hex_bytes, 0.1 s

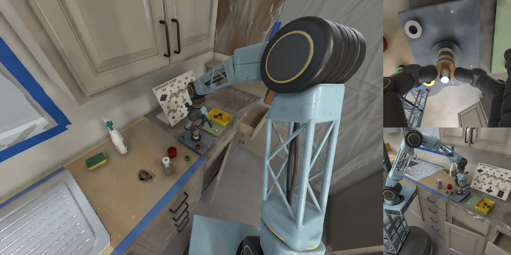R 30 612 613, 0 100 0, 79 0 62, 24, tips 0 -27 159, 30 99 175, 0 21 161, -30 99 175. Base. Head 10 44. Camera 1640, 0 70 72, 100 0 0

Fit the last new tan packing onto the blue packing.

800800800800800800EFD800800800800800800800800800800800800800800800800800
